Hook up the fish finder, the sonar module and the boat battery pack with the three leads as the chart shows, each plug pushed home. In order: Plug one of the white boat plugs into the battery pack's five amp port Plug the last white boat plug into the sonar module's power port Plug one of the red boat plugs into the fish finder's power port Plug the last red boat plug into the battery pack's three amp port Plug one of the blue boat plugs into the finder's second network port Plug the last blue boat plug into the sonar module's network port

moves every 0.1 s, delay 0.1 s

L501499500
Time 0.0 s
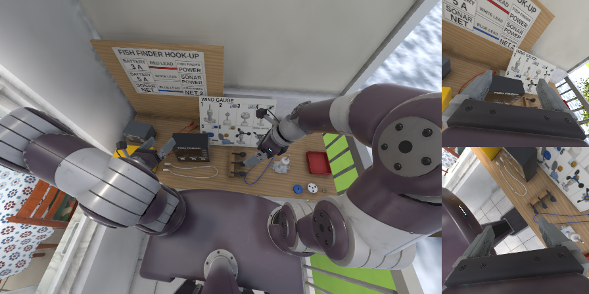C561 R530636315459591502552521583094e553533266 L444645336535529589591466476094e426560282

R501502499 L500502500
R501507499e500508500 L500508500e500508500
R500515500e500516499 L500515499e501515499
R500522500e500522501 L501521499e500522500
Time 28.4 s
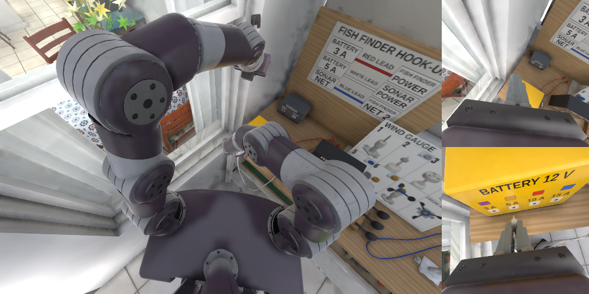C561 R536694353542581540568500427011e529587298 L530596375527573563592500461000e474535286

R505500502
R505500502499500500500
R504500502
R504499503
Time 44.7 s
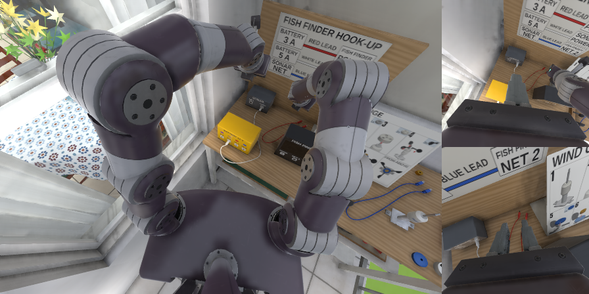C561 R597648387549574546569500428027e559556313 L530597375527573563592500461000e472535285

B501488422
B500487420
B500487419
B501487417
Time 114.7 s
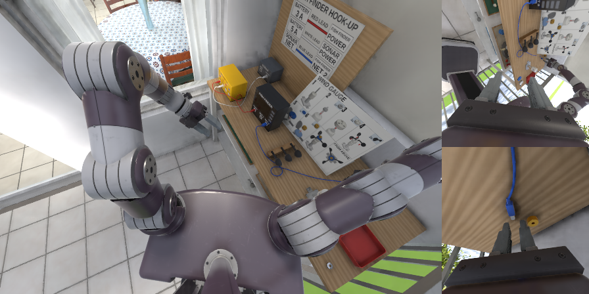C561 R679698301536593491522500597021e621588289 L494639343570570485571430502056e456546306

R499507499
R499503499
hold
hold
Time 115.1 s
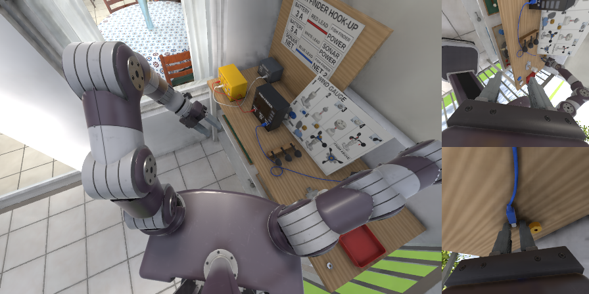C561 R679702300537593491522500597021e622592289 L494639343570570485571430502056e456546306

R499498500500500500479
hold
hold
R499499499
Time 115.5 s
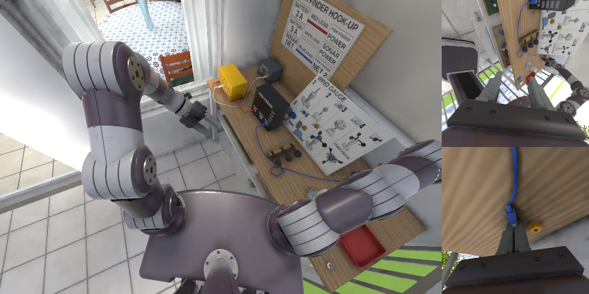C561 R679702301537593491522500597007e622592289 L494639343570570485571430502056e456546306

R499498499
R499495499
R498490499
R495482501501499500500
R491473503501497501500
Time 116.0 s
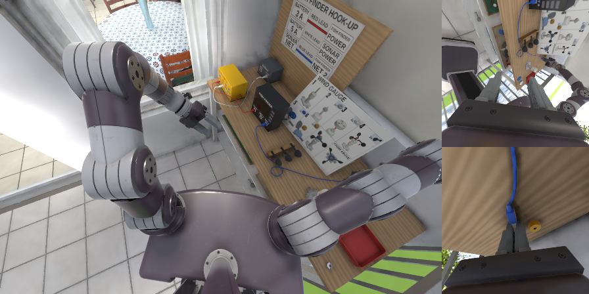C561 R679701301537593491522500597007e622590289 L494639343570570485571430502056e456546306

R484465506502494502500
R478458509503492502500
R473456510504491502500
R469454511504490502500
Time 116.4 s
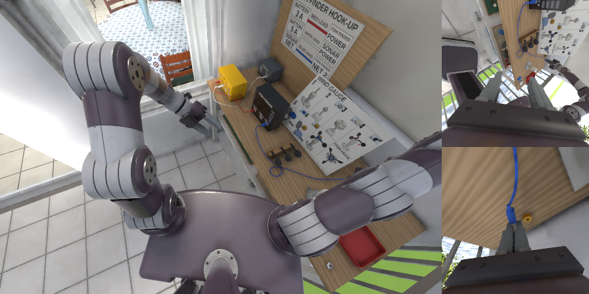C561 R674687303536593497515497599007e617576288 L494639343570570485571430502056e456546306

R467454511504490501500
R466454511504490501500
R464455511504490501500
R463456510503490501500
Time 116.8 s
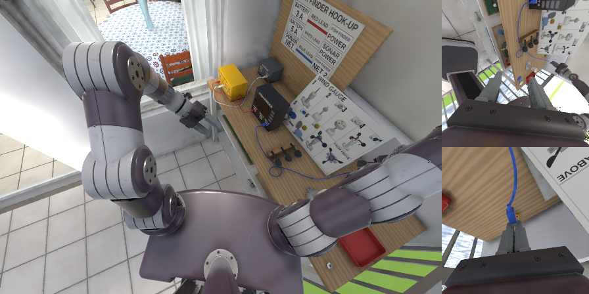C561 R661667308535593508500491600007e604557284 L495639343570570485571430502056e456546306

R463457509503490500500
R463457510504490500500
R462457509504489501500
R461457508504489501500
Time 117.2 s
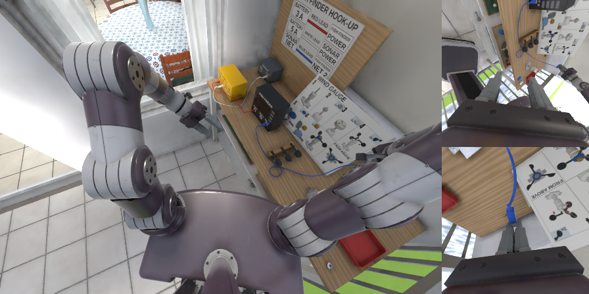C561 R646649312534592518486486598007e588543278 L495639343570570485571430502056e456546306

R461459507505489501500
R463461507505489501500
R467466505505489502500
R472472504504491502500
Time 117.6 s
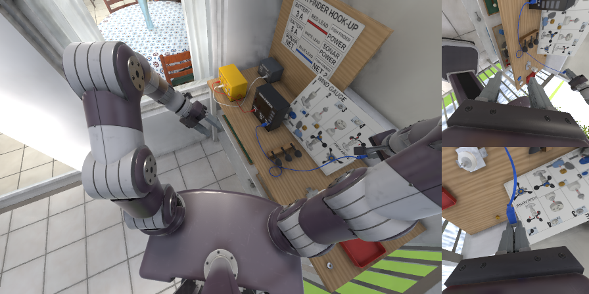C561 R630631316530591529470480593007e570534268 L495639343570570485571430502056e456546306

R481480503504494501500
R489488502502496501500
R495494501
R498498500501499500500
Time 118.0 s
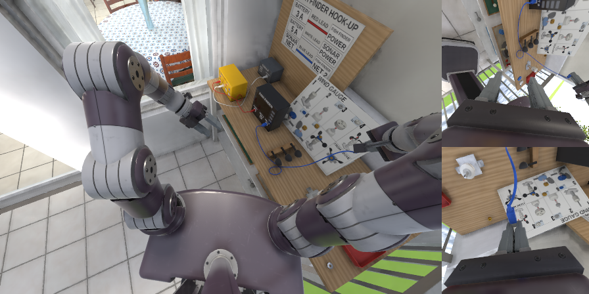C561 R622623317525590536462475589007e561531263 L495639343570570485571429502056e456546306

R499499499
hold
hold
hold
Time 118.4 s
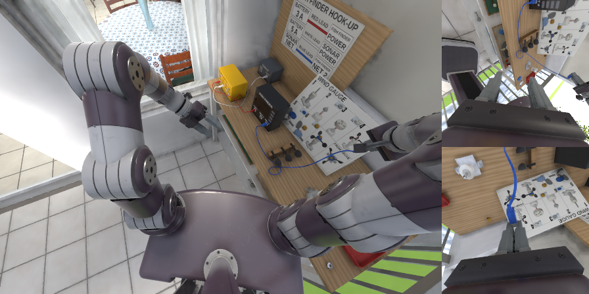C561 R621622317525589537461474588007e560531262 L495639343570570485571430502056e456546306

hold
B501502497
B502507490
B504512482
B505518475
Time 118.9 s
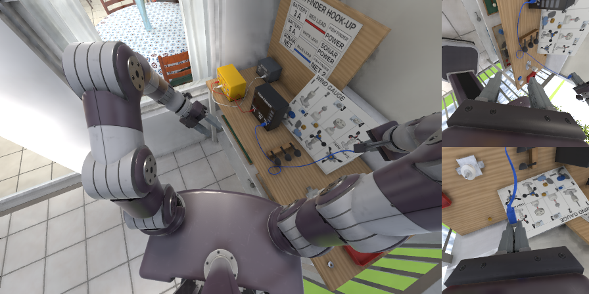C561 R621622317525589537461474588007e560531262 L494639343570570485571430502056e455546306

L497500500 B507523468
B509527461
B511532453
B512536447
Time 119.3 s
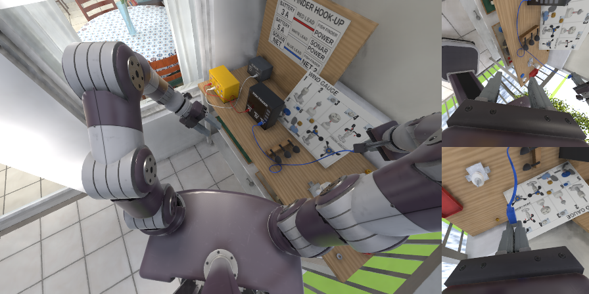C561 R621622317525589537461474588007e561531263 L494639343570570485571430502056e456546305

B514540441
B516545436
B517548431
B518551426
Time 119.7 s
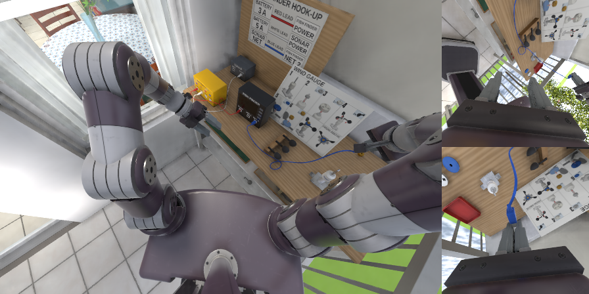C561 R621622317525589537461474588007e562531263 L494639343570570485571430502056e457546304

B519552424
B520554422
B521556417
R499499501499500500500 B521556417
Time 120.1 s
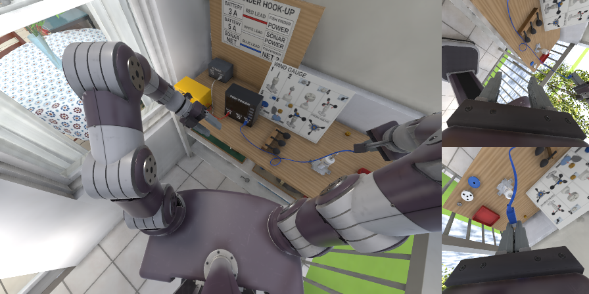C561 R621622317525589538461474588007e563531263 L495639343570570485571430502056e457546304

B522558416
B522558416
B521557417
B521557417
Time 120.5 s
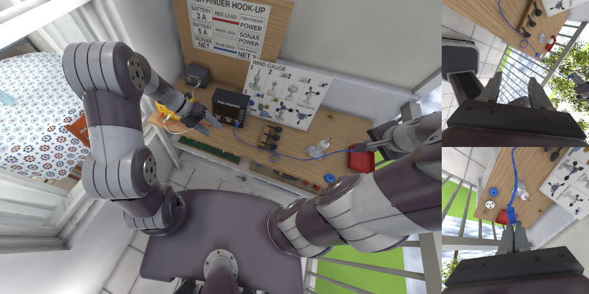C561 R621622317525590537461475588007e563531263 L495639343570570485571429502056e458546303

R500500500 B520554420
B520553422
B519551425
B517548431
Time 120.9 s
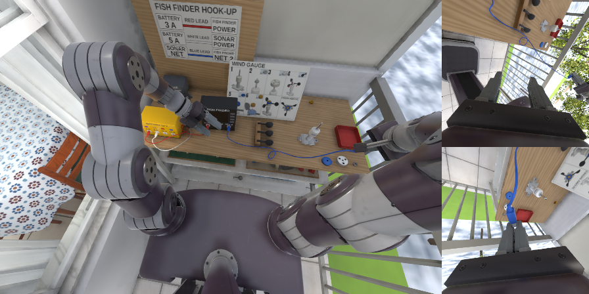C561 R621622317525590537461474588007e563531263 L495639343570570485571430502056e457546304

B516545435
B515542439
B513537446
B511534451
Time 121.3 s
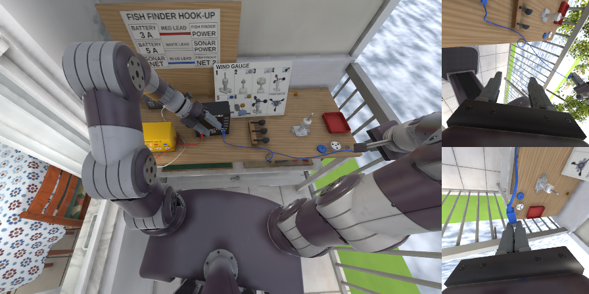C561 R621622317525590537461475588007e563531263 L495639343570570485571429502056e458546304

B509528459
B508524466
B506519472
B504514480
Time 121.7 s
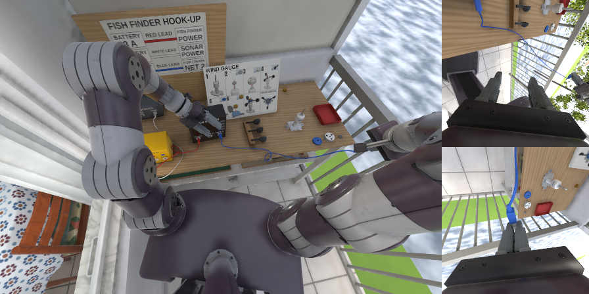C561 R621622317525590537461475588007e562531262 L495639343570570485571429502056e457546305

B503509487
hold
hold
hold
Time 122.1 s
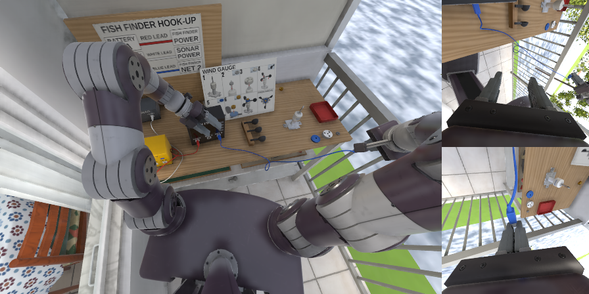C561 R621622317525590537461475589007e561531262 L495639343570570485571429502056e457546306

hold
hold
hold
hold
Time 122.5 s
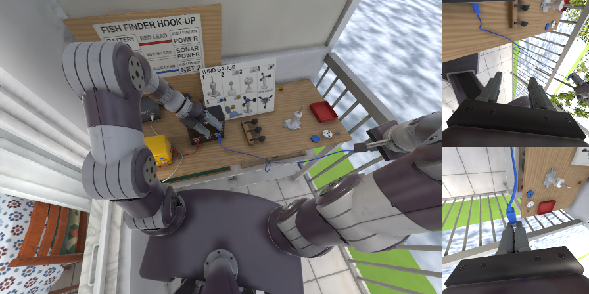C561 R621622317525590537461475588007e560531262 L495639343570570485571430502056e456546306

hold
hold
hold
hold
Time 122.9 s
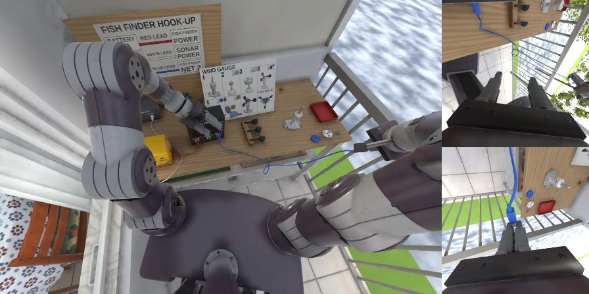C561 R621622317525590537461475588007e560531262 L495639343570570485571430502056e456546306

hold
hold
hold
hold
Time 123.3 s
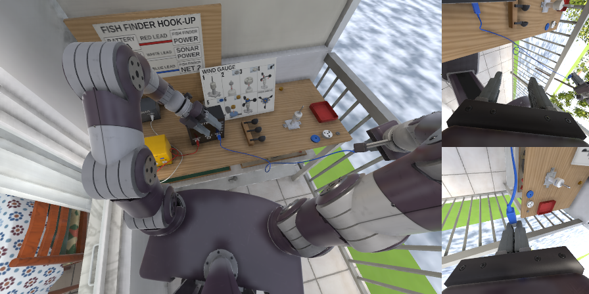C561 R621622317525590537461475589007e560531262 L495639343570570485571430502056e456546306

R493501503500499502500
R485504508499497504500
R475508515499495506500
R465512521499493509500
